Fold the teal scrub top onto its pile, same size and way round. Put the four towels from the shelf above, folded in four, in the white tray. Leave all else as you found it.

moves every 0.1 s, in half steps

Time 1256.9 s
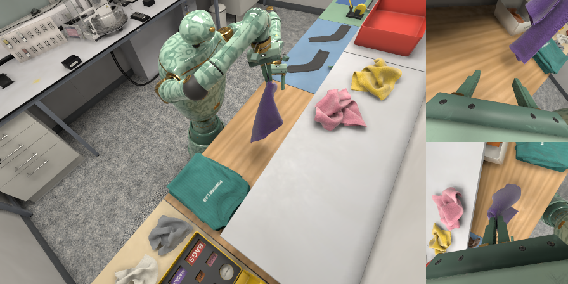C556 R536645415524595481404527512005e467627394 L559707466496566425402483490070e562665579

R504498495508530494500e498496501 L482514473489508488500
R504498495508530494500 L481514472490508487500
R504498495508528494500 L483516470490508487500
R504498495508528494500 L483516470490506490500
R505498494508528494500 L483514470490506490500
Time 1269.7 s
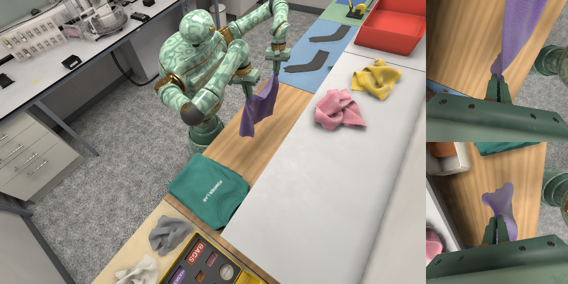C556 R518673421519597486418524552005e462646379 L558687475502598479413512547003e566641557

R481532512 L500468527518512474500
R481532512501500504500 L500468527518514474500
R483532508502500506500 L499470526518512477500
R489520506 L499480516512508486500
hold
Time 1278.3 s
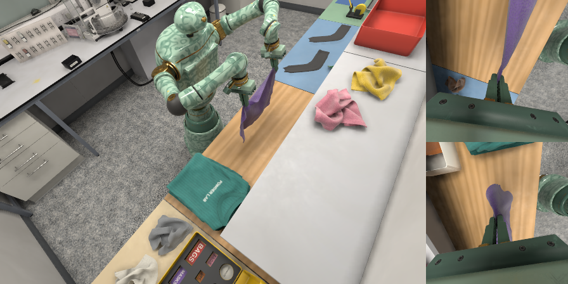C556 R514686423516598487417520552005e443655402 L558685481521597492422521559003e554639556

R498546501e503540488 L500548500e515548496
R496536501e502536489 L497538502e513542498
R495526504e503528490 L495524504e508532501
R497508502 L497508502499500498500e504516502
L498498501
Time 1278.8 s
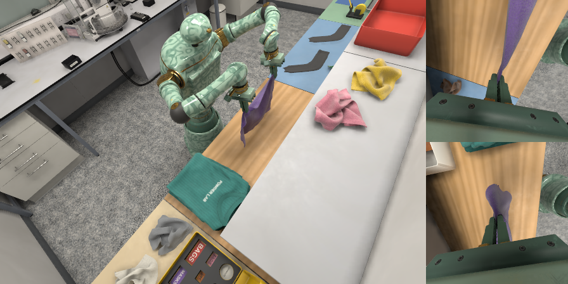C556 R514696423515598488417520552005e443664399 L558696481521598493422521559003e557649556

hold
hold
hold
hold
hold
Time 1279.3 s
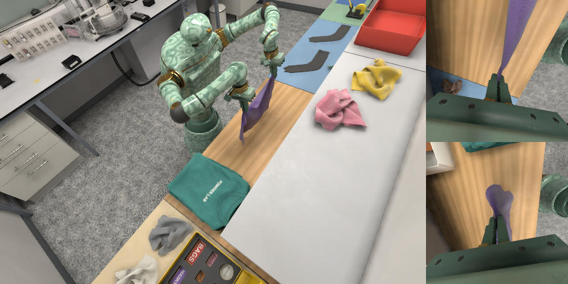C556 R514696422515598488417519552005e443663400 L558695481521597492422521558003e557649556

hold
hold
hold
hold
hold
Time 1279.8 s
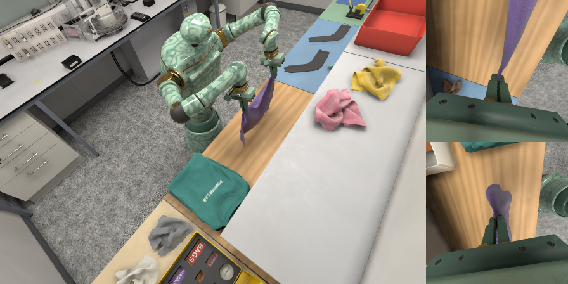C556 R514696423515598488417519552005e443663400 L558695481521597492422521558003e557649556

hold
hold
hold
hold
hold
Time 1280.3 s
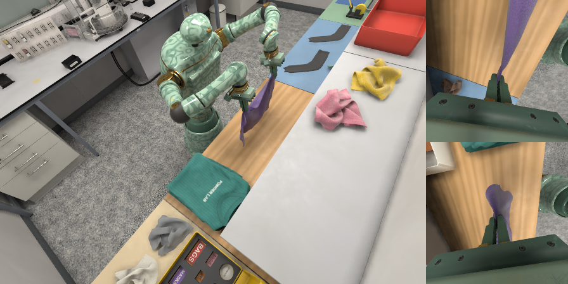C556 R514696423515598488417519552005e443663400 L557695481521597492422521558003e557649556

hold
hold
hold
hold
hold
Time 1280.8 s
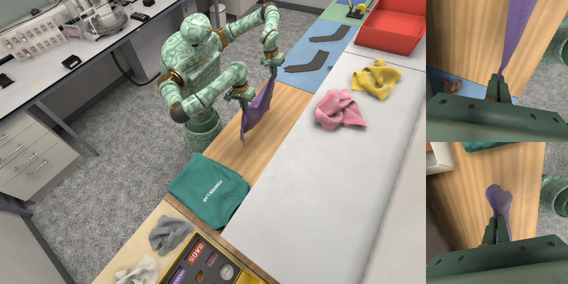C556 R514696423515598488417519552005e443663400 L557695481521597492422521558003e557649556

hold
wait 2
R531502492498500497500 L531502492497502500500
R563504481496498495500 L563504481495502496500
R581506475495498496500 L582508476493502498500
R581504475495496494500 L581506475492502496500
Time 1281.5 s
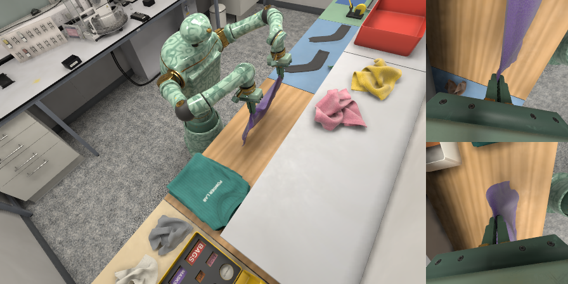C556 R525697419517598486416522550005e450663403 L568696477521597490422523559003e559653555

R576502475494496492500 L576502475492502496500
R576504475494498492500 L576502475494502495500
R578506474494498492500 L579504476492502496500
R575508477495496494500 L575508477492500496500
R552518486495498494500 L550520487495500496500
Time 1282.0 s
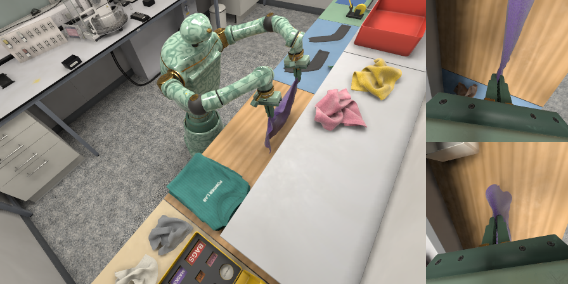C556 R545699412522596483416528547005e464665411 L589698471523596483423528558003e561661549

R523532500496498495500 L522534499496502495500
R491548514 L491548514
R471558524 L471558524
R460564530 L460562530
R458564531 L457562532
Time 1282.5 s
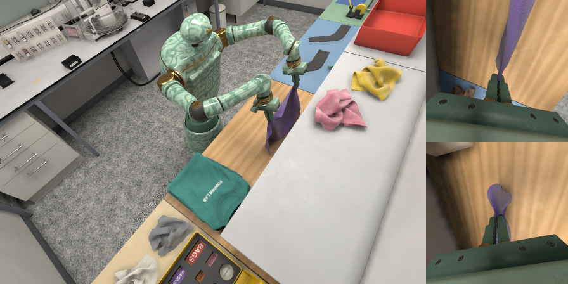C556 R543712416525595481416531546005e461673407 L587711474525595482424531558003e564668556

R457562532500500500500 L457562532
R457562532 L457562532
R454560532 L454560532498500501500
R454558532 L454558532
R453558535 L453558535
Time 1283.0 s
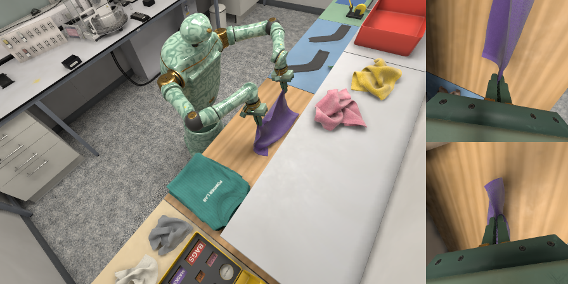C556 R533727424525595481417531546005e454683402 L577726482525595481424531557003e566675565

R453560535 L453558535e502518526
R452560533 L453558535
R453558535 L453556535
R452554536 L452554536
R452554536 L452554536
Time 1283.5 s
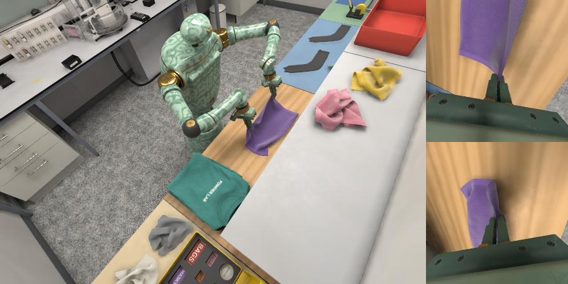C556 R521743433525595481417531546005e449693400 L565742491525595481424531557003e566681572

R452554536 L450554537
R449554535 L450552537
R449550538 L449550538
R450546537 L452546536
R468528524 L470528523
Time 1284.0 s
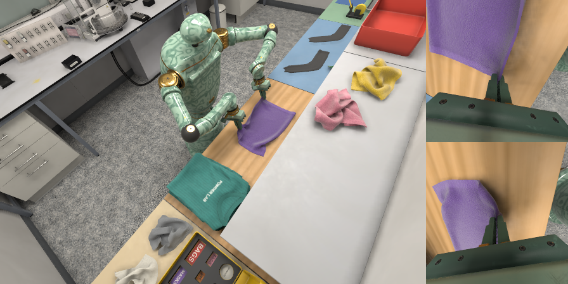C556 R508757442525595481417531546005e446701400 L552756501525595482424531557003e566688576

hold
L498500501
hold
hold
hold
hold
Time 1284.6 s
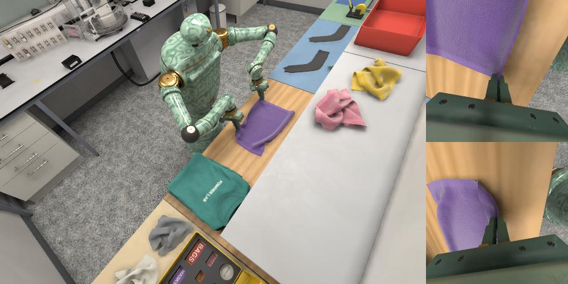C556 R506759444525595481416531546005e446702400 L549759503525595482424531557003e566689576

R500500500500500500529
hold
hold
hold
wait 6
R489476496500488507500
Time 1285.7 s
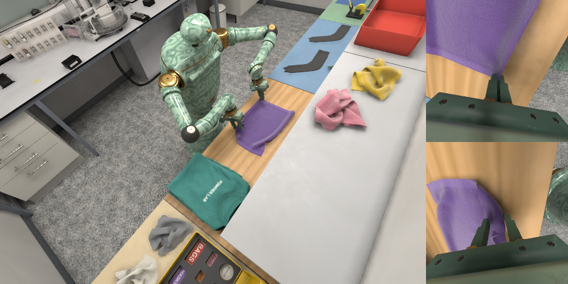C556 R506759444525595481416531546034e446702400 L549759503525595482424531557003e566689576

R482456489504476515500
R482458486504470515500
R488476487502470513500
R493484488500468513500
R495486486501468512500
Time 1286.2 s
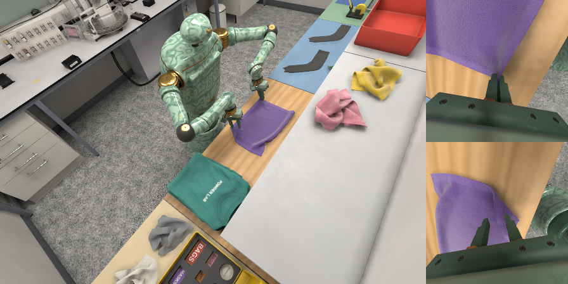C556 R502752441517598488404519523034e442695397 L549759503525595482424531557003e566689576

R495486486501468512500
R495488486500470510500
R497492492500482507500
R499496498500494503500
hold
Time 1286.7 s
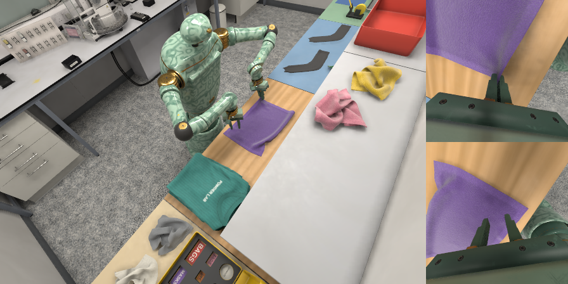C556 R501749439511599492401512503034e441691396 L549759503525595482424531557003e566689576

hold
R491506502503514500496
R482514503505528504500
R480516503505536504500
R480514503505536504500
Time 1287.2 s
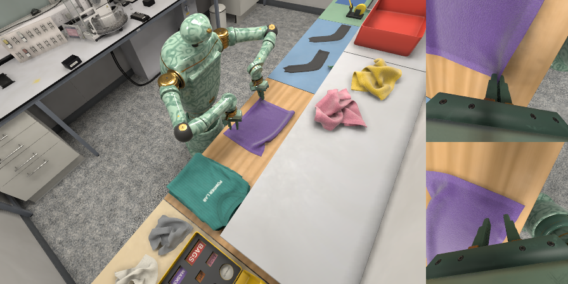C556 R499752439508599493402510520030e440694396 L549759503525595482424531557003e566689576

R481516504505534504500
R481516504505534504500
R481516504505536504500
R481514504505536504500
R481514504505534504500
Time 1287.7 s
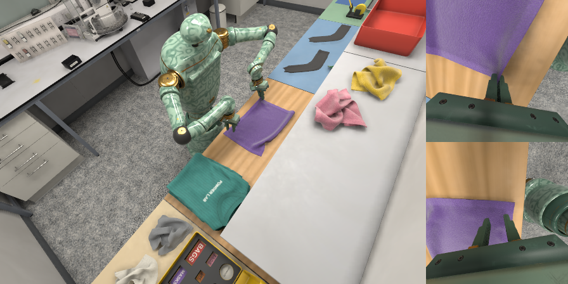C556 R494756440504600496414505550030e437699396 L549759503525595482424531557003e566689576

R481516504505534504500
R482516503505532504500e486514498
R485518504505528504500e487512500
R490520503504518502500
R496524501
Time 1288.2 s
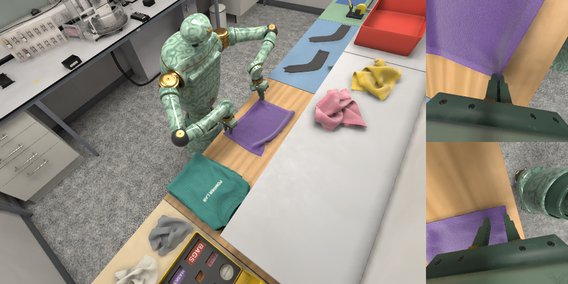C556 R490761441500600500430500571030e433703396 L549759503525595482424531557003e566689576

R498526501
R498524501
R498514501
R498508501
hold
hold
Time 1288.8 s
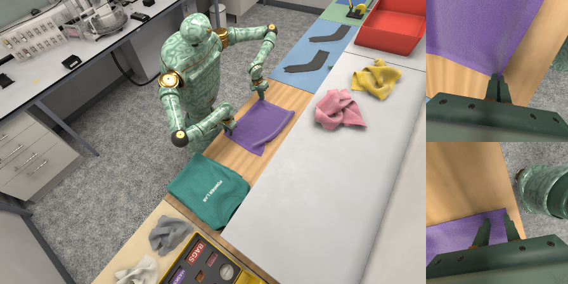C556 R490765441500600500430501571030e433705396 L549759503525595482424531557003e566689576

R498508501500500500490
R498508501500500500490
R498508501501500502490
R498508501501500502490
R498508501500498500494
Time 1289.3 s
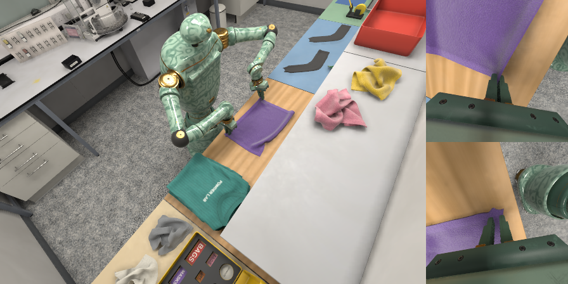C556 R490765441500600500430501571012e433705396 L549759503525595482424531557003e566689576

R498508501500498500494
hold
hold
hold
R498508501501500502490
hold
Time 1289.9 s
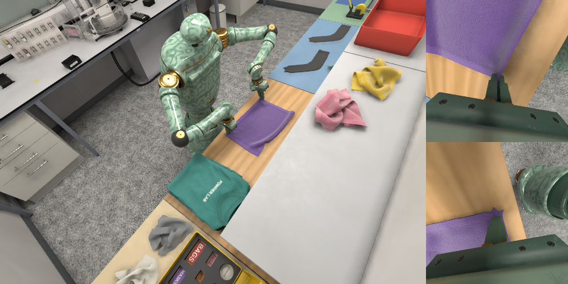C556 R490764441500600499430501571000e433705396 L549759503525595482424531557003e566689576

hold
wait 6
R498500501500500500537
R497490500
R498490501
R500492500
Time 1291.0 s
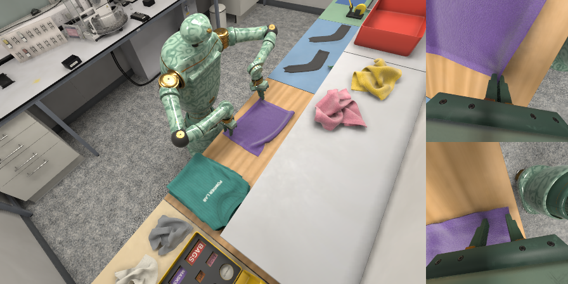C556 R490763441500600500430500571037e433705396 L549759503525595482424531557003e566689576

R500494500
hold
hold
hold
R497506502
R495512504
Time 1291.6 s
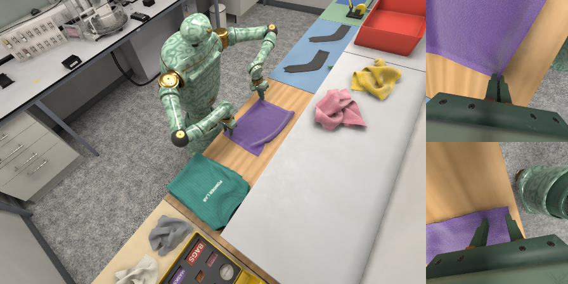C556 R490763441500600500430500571037e433705396 L549759503525595482424531557003e566689576

R492516503
R494514502
R494510502
hold
R496510501501498502500
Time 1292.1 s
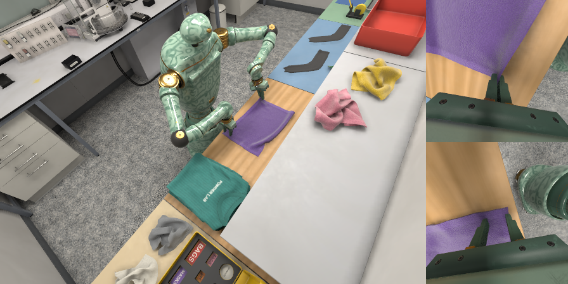C556 R489765441501600499430501571037e432706396 L549759503525595482424531557003e566689576

hold
hold
R496510501501500502490
R496510501501500502490
R496510501501500502490
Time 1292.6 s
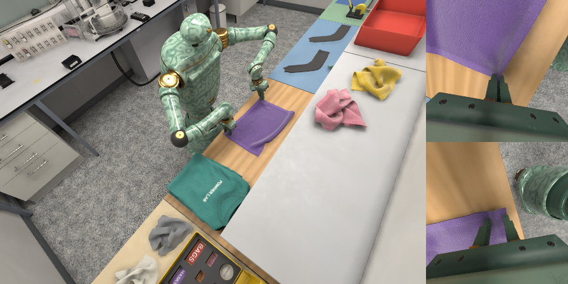C556 R489765441501600500429501571028e432706396 L549759503525595482424531557003e566689576

R496510501501500502490
R498510501498500501490
R498510501498500501491
R497510500501500502494
R497510500501500502495
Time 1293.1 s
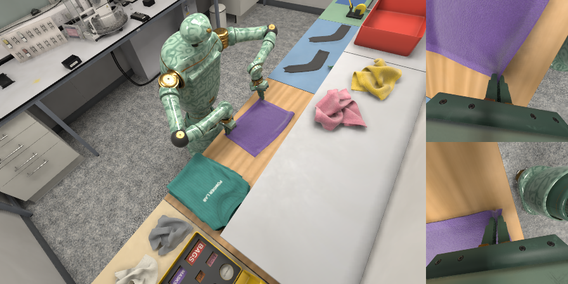C556 R489765441501600499429501570006e432706396 L549759503525595482424531557003e566689576

hold
hold
hold
R497510500500500500490
hold
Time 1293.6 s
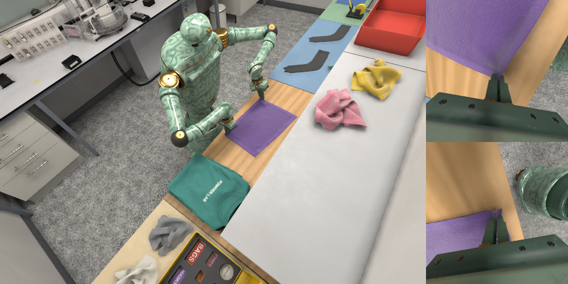C556 R489765441501600499429501570005e432706396 L549759503525595482424531557003e566689576

hold
R497510500501502502500
hold
hold
R505474494499496498500 L498470501502500503500
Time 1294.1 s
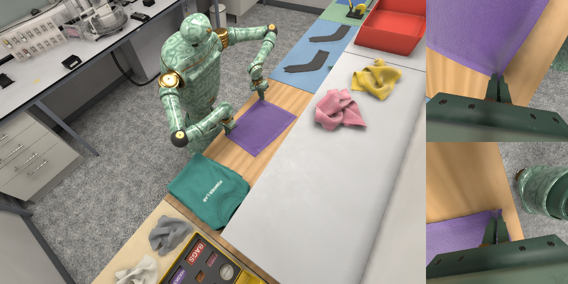C556 R489764441501600500429501571004e432706396 L549758503524595482424530557003e566689576

R513438488496492495500 L497442502504500505500
R516416485495492494500 L496428505505500506500
R516412488494492495500 L496428505505500506500
R514412489494492495500 L498424504505500506500
R510412493494492495500 L498418504504500505500
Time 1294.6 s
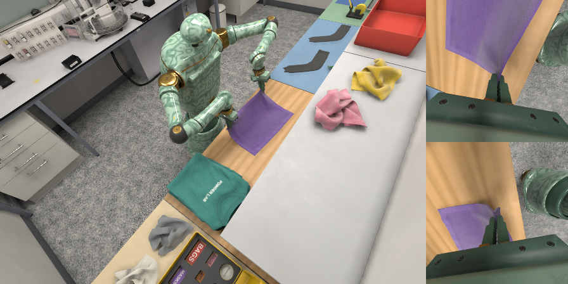C556 R493742438506600495424508565004e434694394 L549739504519597485422524558003e565678578

R506412495496494495500 L498412504502500503500
R505410496496494495500 L497410502502500503500
R505412496495494496500 L498412504505500504500
R505412496495494496500 L497412502
R505412496496494495500 L497412502502500503500
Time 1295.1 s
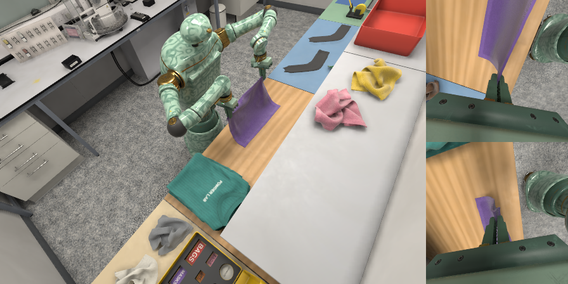C556 R494719437511599492422513561004e436680394 L548715505516598488422520559003e563664580

R504410495496494495500 L498412504502500503500
R504410495495494496500 L498410504502500503500
R503418498495494496500 L500416503502500503500
R502448499 L498448501
R500482500499498498500
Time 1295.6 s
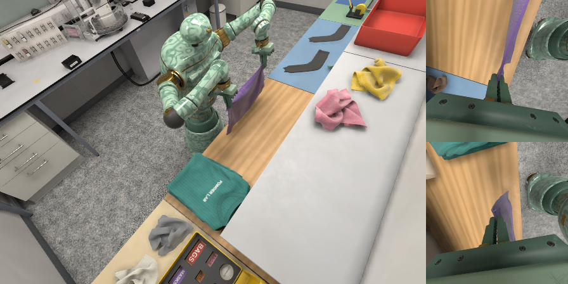C556 R495700436514598489420517557004e436667396 L547697505514598489421518559003e558652580

hold
L500500500
hold
hold
hold
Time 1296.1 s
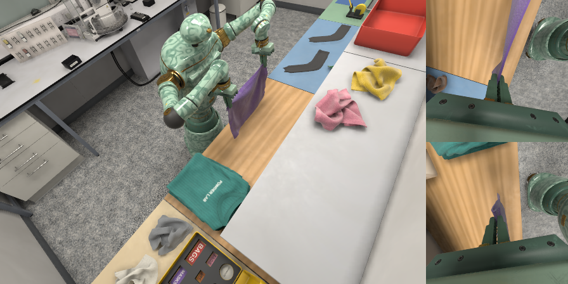C556 R495700436514598489419517557004e436667396 L547697505514598489421518559003e558652580

L498500501501500502500
R500498500
hold
hold
hold
